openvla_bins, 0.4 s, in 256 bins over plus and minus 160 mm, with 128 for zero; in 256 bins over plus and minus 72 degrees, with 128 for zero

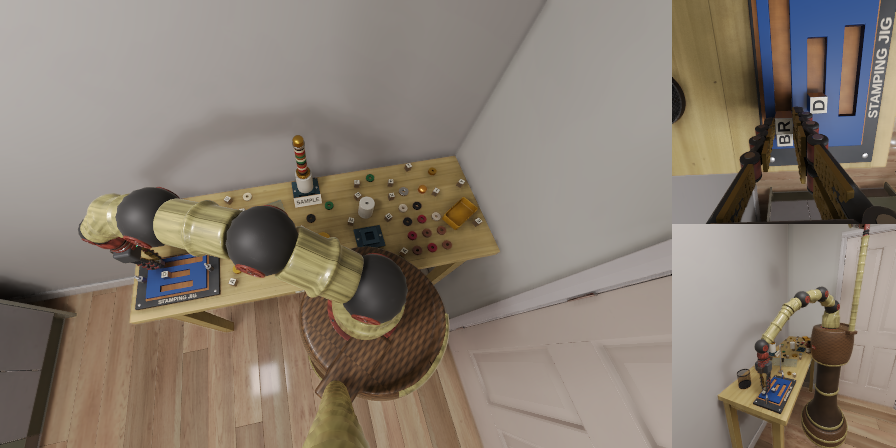R -654 137 1035, 1 44 90, 19 88 -43, 21. Camera 1067, 1 -43 -90

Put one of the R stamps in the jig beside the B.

128 132 135 128 128 128 26
